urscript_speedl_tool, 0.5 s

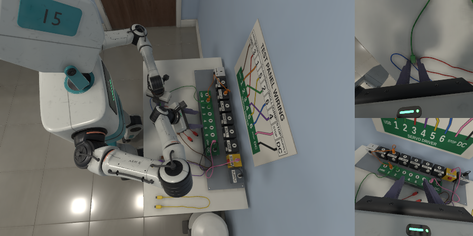R 107 895 334, 68 71 20, 28 0 -96, 65. L -96 1053 484, 0 100 0, 93 0 -37, 22. Base. Camera 1069, 1 93 36, 100 -1 0

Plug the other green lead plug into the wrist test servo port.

speedl(in_tool([0.000, 0.000, 0.000, 0.00, 0.00, 0.00]), a=5) # right
rq_move(126) # right
speedl(in_tool([0.000, 0.000, 0.000, 0.00, 0.00, 0.00]), a=5) # left
rq_move(255) # left
set_base([0.000, 0.000, 0.000])
